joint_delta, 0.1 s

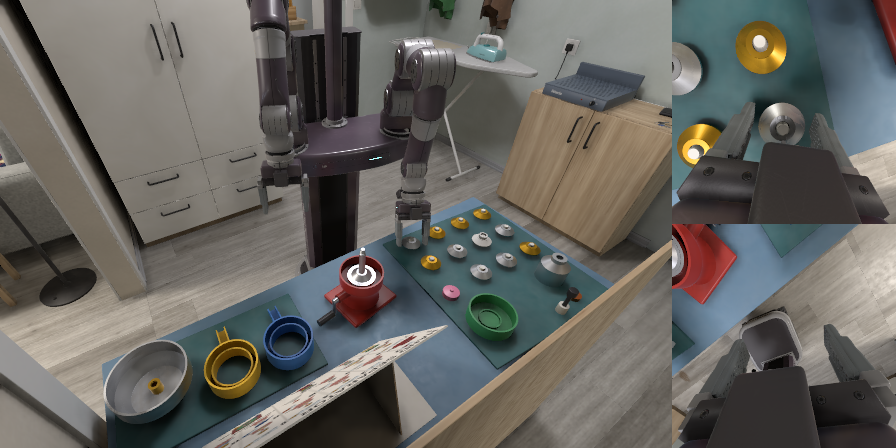R joints 12 -9 29 132 0 20 0, 310 -244 211, 14 -3 -99, -21 -98 0, 94. L joints -13 32 40 121 0 -38 0, 363 116 35, 40 -10 -91, -24 -97 0, 70. Torso joints 697. Base. Camera 1025 -317 740, -74 21 -64, 29 96 -1

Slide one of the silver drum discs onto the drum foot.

L499509503492500496500500 B500500500
